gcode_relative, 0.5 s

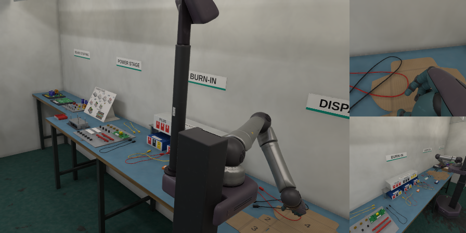R 464 -98 104, 27 50 -82, 88 -47 0, 16, tips 15 25 124, 15 68 125, 6 43 74, -10 40 66, -21 39 60. Base. Camera -736 -538 887, 66 69 -29, 74 -68 5

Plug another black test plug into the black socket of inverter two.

G91 G1 X42.1 Y72.4 Z0.0 A0.2 B-0.1 C32.2 S15.4
